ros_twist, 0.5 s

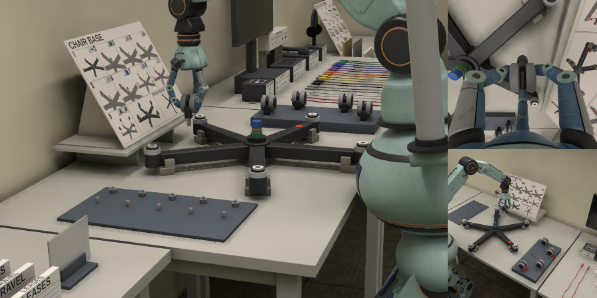R 544 -149 158, 0 1 -100, 87 -49 -1, 36, tips 0 -27 146, 25 14 146, -19 13 144. Base. Camera -199 1598 582, 34 -90 -28, -94 -34 -2

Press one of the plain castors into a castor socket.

twist: {linear: {x: 0.090, y: 0.175, z: -0.009}, angular: {x: 0.00, y: 0.00, z: 0.00}}
gripper: {position: 0.022}
thumb: {thumb_x: 0.000, thumb_y: 0.000, thumb_z: 0.000}
index: {index_x: -0.002, index_y: 0.000, index_z: -0.002}
middle: {middle_x: -0.002, middle_y: 0.000, middle_z: 0.002}
cmd_vel: {linear: {x: 0.000, y: 0.000}, angular: {z: 0.000}}
